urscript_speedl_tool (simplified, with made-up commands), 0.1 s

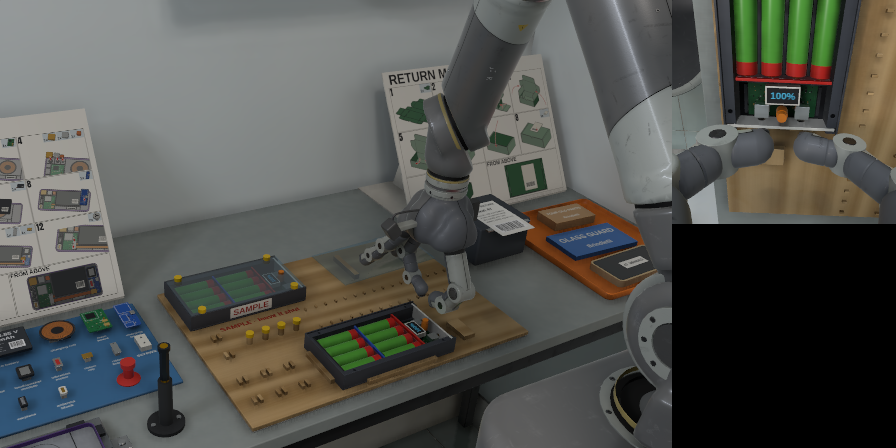R 184 644 995, -1 100 -1, -52 0 85, 13, tips 0 -20 158, 30 122 159, 0 17 160, -30 124 158. Camera 720, 3 47 88, 100 -7 0

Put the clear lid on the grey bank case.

speedl(in_tool([0.000, 0.000, 0.000, 0.00, 0.00, 0.00]), a=5)
rq_move(128)
set_thumb([0.000, -0.235, 0.072])
set_index([0.000, -0.109, 0.069])
set_middle([0.000, 0.212, 0.068])
set_ring([0.000, -0.093, 0.058])
